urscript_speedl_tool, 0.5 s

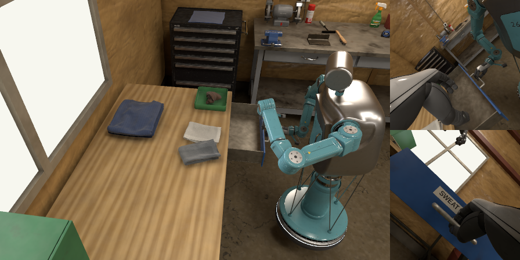R 481 1269 1473, -75 65 10, -65 -76 8, 0, tips 15 48 120, 21 55 124, 4 51 123. L 366 975 1238, 1 100 8, -13 8 -99, 59, tips 15 -10 124, 21 -84 125, 4 -84 125. Base. Camera 1979, 0 64 77, 100 -1 0

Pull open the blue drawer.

speedl(in_tool([0.000, -0.017, -0.020, 0.00, 0.00, 0.00]), a=5) # right
rq_move(255) # right
set_thumb([0.000, 0.000, 0.000]) # right
set_index([0.000, 0.000, 0.000]) # right
set_middle([0.000, 0.000, 0.000]) # right
speedl(in_tool([0.000, 0.000, 0.000, 0.00, 0.00, 0.00]), a=5) # left
rq_move(97) # left
set_thumb([0.000, 0.000, 0.000]) # left
set_index([0.000, 0.000, 0.000]) # left
set_middle([0.000, 0.000, 0.000]) # left
set_base([0.000, 0.000, 0.000])
